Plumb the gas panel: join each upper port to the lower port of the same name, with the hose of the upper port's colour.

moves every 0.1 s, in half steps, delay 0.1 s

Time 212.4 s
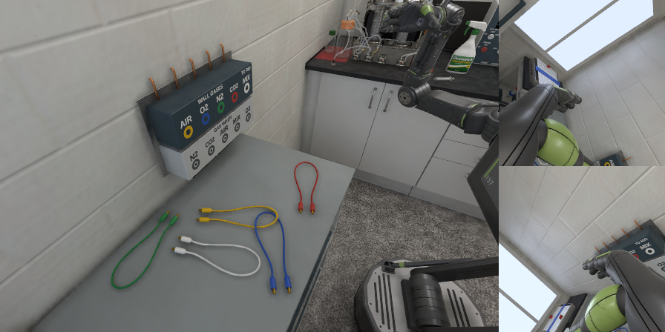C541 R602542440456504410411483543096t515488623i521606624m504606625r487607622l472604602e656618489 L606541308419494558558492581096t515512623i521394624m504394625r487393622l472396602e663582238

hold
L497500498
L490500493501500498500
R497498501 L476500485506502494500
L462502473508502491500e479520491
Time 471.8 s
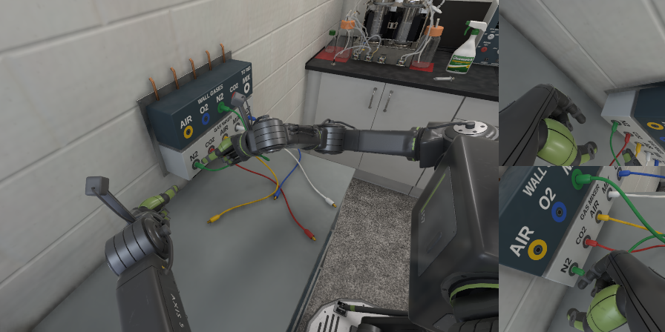C541 R465611385413549491513540591018t515524624i515570626m506544574r490540566l479539559e554612408 L448601345529527592579439493017t515476624i515431625m507457574r490460566l479461559e497571235

R511552457514466497500
R507554467515468495500
R506556475515468495500
R505554482515468495500e523512520
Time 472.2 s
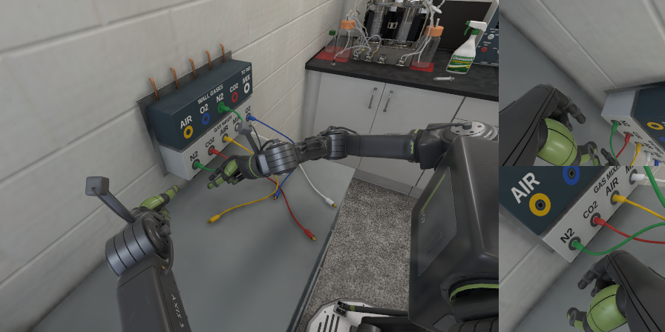C541 R467625374420554474488529595017t515525624i515570626m506544574r490540566l479539559e560621411 L448601345529527592579439493017t515476624i515431625m507457574r490460566l479461559e497571235

R505556484516468494500
R505554489516468494500
R503556495516470494500
R501558510518470495500
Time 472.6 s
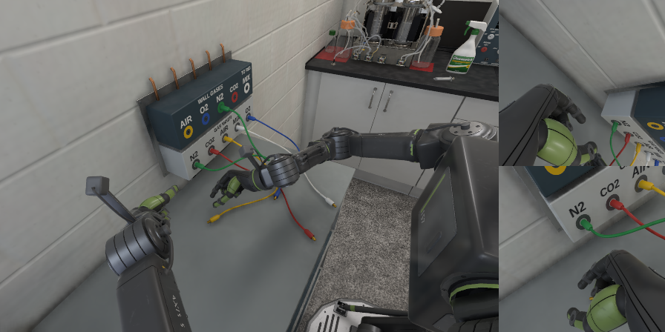C541 R468637371430561463467518592017t515525624i515570626m506544574r490540566l479539559e565623415 L448601345529527592579439493017t515476624i515431625m507457574r490460566l479461559e497571235

R502556523517470496500e532502528
R502556537517470499500e536496533
R503554547517472499500e536494533
R504546550514478500500
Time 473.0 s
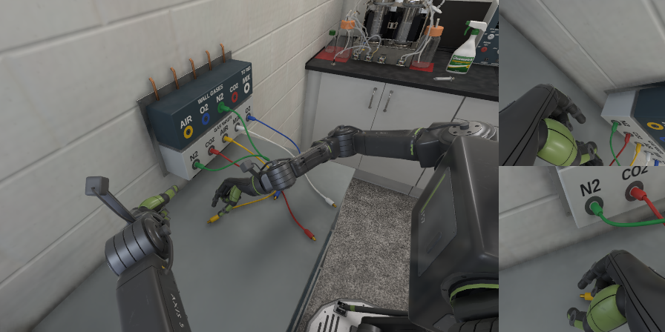C541 R468651376441568457447508584017t515525624i515570626m506544574r490540566l479539559e572623422 L448601345529527592579439493017t515476624i515431625m507457574r490460566l479461559e497571235

R506534547512484500500
R506522535508492503500
R506512523505496503500
R505504510
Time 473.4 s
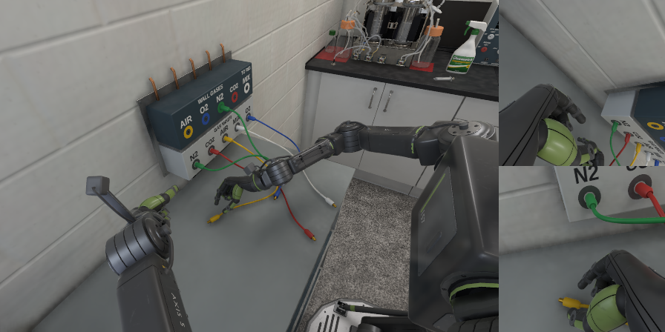C541 R469658385445571456439501579017t515525624i515570626m506544574r490540566l479539559e577623425 L448601346529527592579439493017t515476624i515431625m507457574r490460566l479461559e497571235

hold
R502498501
hold
hold
R496504495
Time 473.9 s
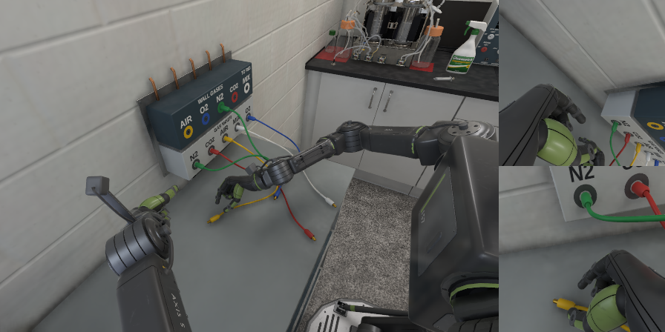C541 R469658386445571456438500579017t515525624i515570626m506544574r490540566l479539559e578623425 L448601345529527592579439493017t515476624i515431625m507457574r490460566l479461559e497571235

R488514490500502500500
R478526486
R473534483502502501500
R483532486
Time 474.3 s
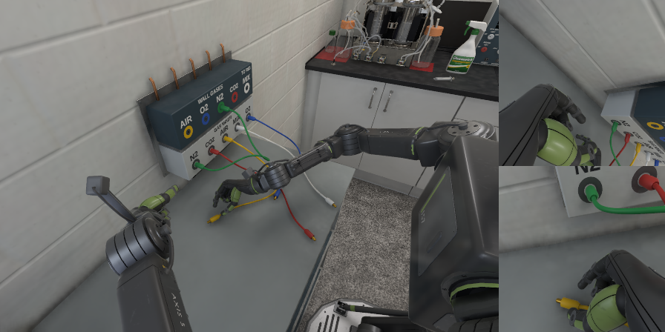C541 R465663384444571457439500579017t515525624i515570626m506544574r490540566l479539559e574626421 L448601345529527592579439493017t515476624i515431625m507457574r490460566l479461559e497571235

R493526493500502500500e490508486
R500518500
R502512501
R503506499
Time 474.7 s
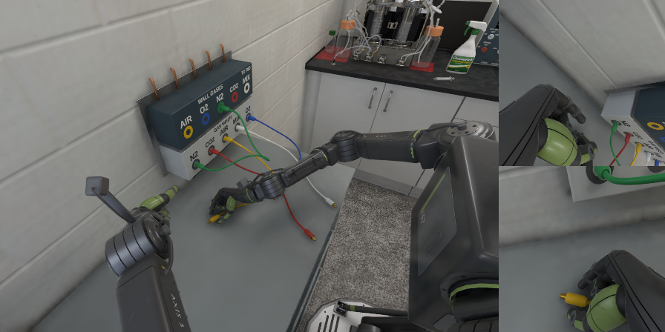C541 R463668382444571458440500580017t515525624i515570626m506544574r490540566l479539559e573628419 L448601345529527592579439493017t515476624i515431625m507457574r490460566l479461559e497571235

hold
Rt500500501i500499500
hold
Rt500502500i500494499
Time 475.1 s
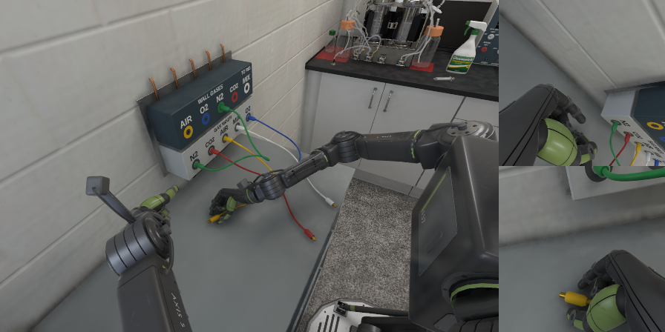C541 R463669382444571458440500580017t516525624i515570626m506544574r490540566l479539559e573628419 L448601345529527592579439493017t515476624i515431625m507457574r490460566l479461559e497571235

R503504499t499505500i500493500
R503506499t499506500
Ri500495500
Rt499505500i500493500
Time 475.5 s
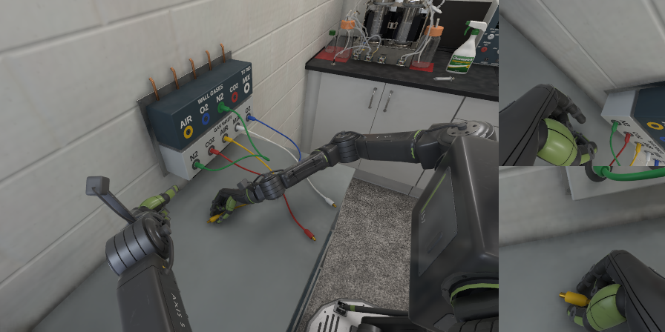C541 R463669382443571458440500580009t516530625i516564626m506544574r490540566l479539559e573628418 L448601345529527592579439493017t515476624i515431625m507457574r490460566l479461559e497571235

R503508499t498505499i500493499
Rt498506499i500492499
Rt499503499
Rt500515495i502483494m500500498r500500498l500500499
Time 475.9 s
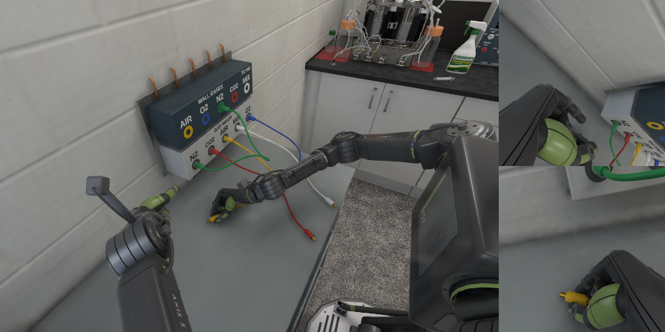C541 R463669382443570458440499580005t516532625i516560626m506544574r490540566l479539559e573628418 L448601345529527592579439493017t515476624i515431625m507457574r490460566l479461559e497571235

Rt502526490i505472488m500500497r500500497l500500497
Rt503532486i507467483m500500497
Rm500500497r500500497l501500497
Rm500500497r500500497
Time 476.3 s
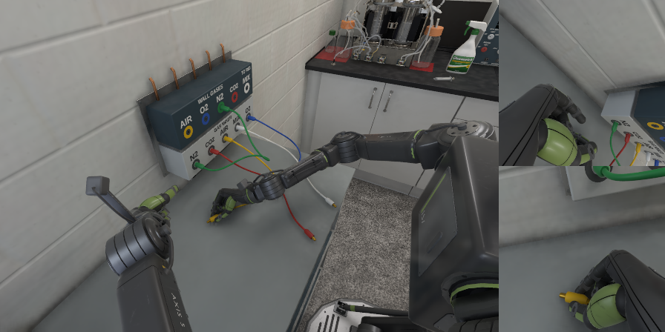C541 R463669382443570458440499580002t516534624i516558626m506544571r490540563l479539557e573628418 L448601345529527592579439493017t515476624i515431625m507457574r490460566l479461559e497571235

Rm500500497l500500498
Rm500500497r500500497l500500498
Rt502530487i506469485m500500497l500500498
Rt502527489i506472487m500500497r500501497l500501498
Rt502526490i505473488m500500497l500501498
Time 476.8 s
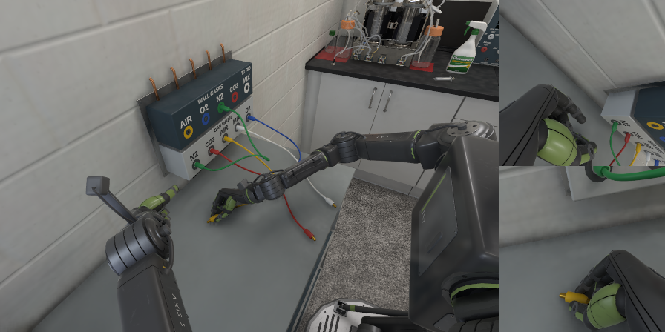C541 R463669382443570458440499580002t516534624i516558626m507544566r491540558l479540553e573628418 L448601345529527592579439493017t515476624i515431625m507457574r490460566l479461559e497571235

R504504498t502524491i505474489m500500497r499501498
R506498499i505475489r499501499l500501499
R504496498t501523491m500501498l500501499
R503492499t501522492i504476490r500502499
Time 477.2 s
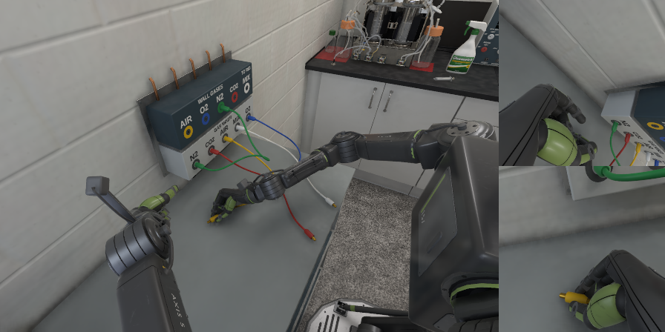C541 R463668382444571458440500580003t516534624i516558626m507545563r490541557l478541551e573628419 L448601345529527592579439493017t515476624i515431625m507457574r490460566l479461559e497571235

R503480499t501518494i504481492
R503470502t501511497i502487496
R504466500t501511497
R502468501i499488496
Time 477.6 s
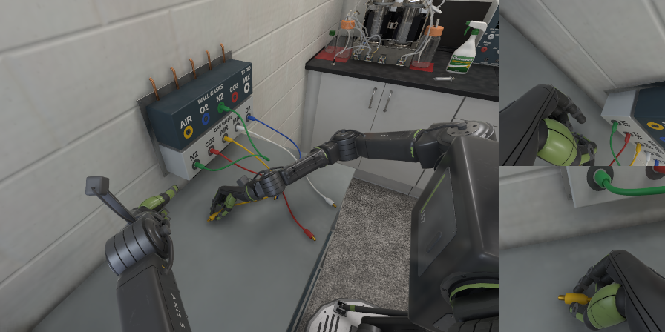C541 R463665382444571458440500580004t515533625i518558626m507545563r490543556l478542551e573627419 L448601345529527592579439493017t515476624i515431625m507457574r490460566l479461559e497571235

R502476501
hold
hold
R504490498499504502500
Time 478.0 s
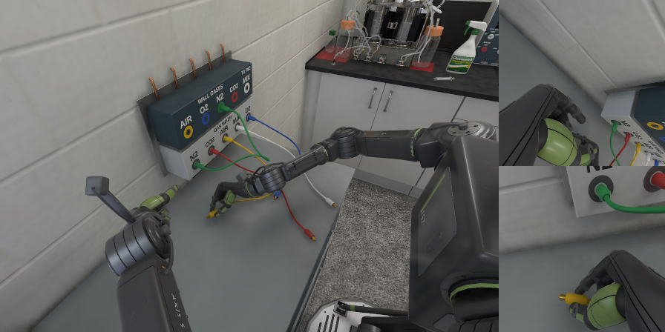C541 R463661382444571457440500580004t514532625i516558626m507545562r490543556l478542551e572625420 L448601345529527592579439493017t515476624i515431625m507457574r490460566l479461559e497571235

R507478493497508505500t502511497i502489496e497498498
R510462485493514507500e495500497
R512448482490520508500i501490497m500500501e491504492
R515436476486526510500t501510497i501490497r500500501l500500501e486508484
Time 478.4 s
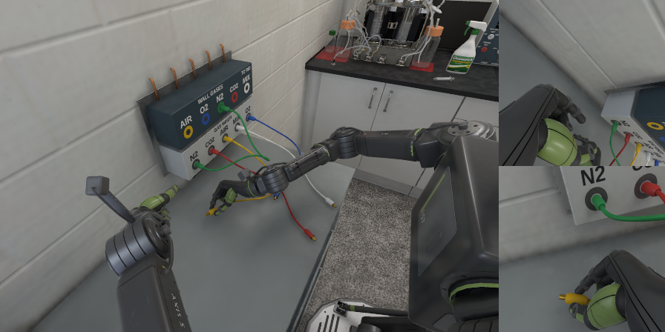C541 R464654379437566460448501585004t514532625i516558626m507545563r490543556l478542551e572626419 L448601345529527592579439493017t515476624i515431625m507457574r490460566l479461559e497571235

R514428478484532514500t501510498m500499502e482506479
R514430485486534515500e479506477
R515434495489532514500t502511497i502488496e479504477
R514436504487532516500t502513496i502487495m500500499e480502480
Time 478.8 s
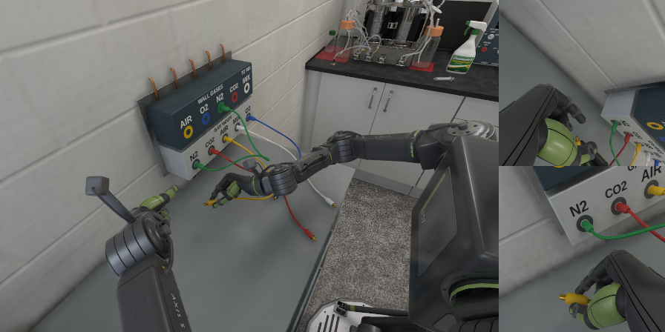C541 R467639377422556471469506595004t514532625i516558626m507544565r490543557l478542552e568627415 L448601345529527592579439493017t515476624i515431625m507457574r490460566l479461559e497571235

R512438510487532516500t502514496i502485495r500500499l500500499e480500480
R511440512489532514500t502513496i502487496e476496478
R509438515489532514500t502509498i502491498e474492478
R508438522488532511500m500500501r500500501l501500501e471486479
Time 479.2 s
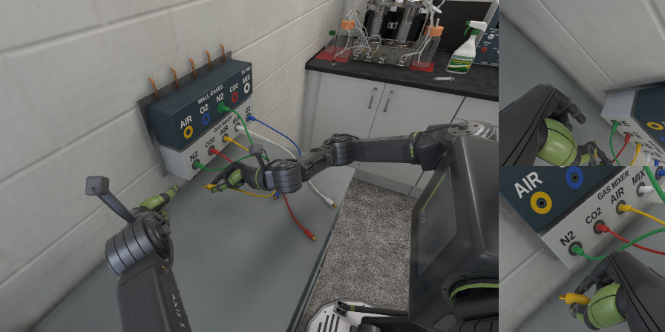C541 R468627379413546485489512599004t514533625i516558626m507544563r490543556l478542551e564626412 L448601345529527592579439493017t515476624i515431625m507457574r490460566l479461559e497571235

R505436529487532506500e467478477
R498434537486532500500i501490497l501499501e465468477
R495438542486532496500e462460478
R492444542487530491500e460454477
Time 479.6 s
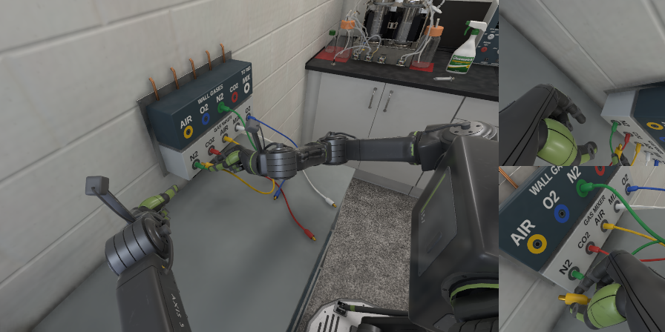C541 R467614387410543502512522597004t514532625i516558627m507544564r490543557l479541552e558622407 L448601345529527592579439493017t515476624i515431625m507457574r490460566l479461559e497571235

R490450541486528484500e461448475
R488460537488526478500
R484468532487522475500
R480474530486520474500e467426474
